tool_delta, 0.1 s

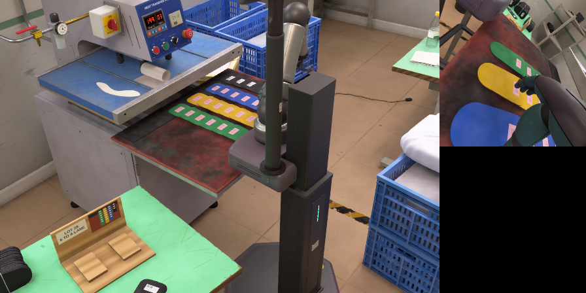R 191 1091 1861, -15 99 3, -77 -10 -64, 96, tips 15 -18 120, 21 111 121, 4 112 122, -13 113 118, -28 109 98. Base. Camera 1296, -3 58 82, 100 5 0

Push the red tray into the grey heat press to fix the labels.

R493523491494494522499t500500500i500500500m500500500r500499500l500499501 B500500500
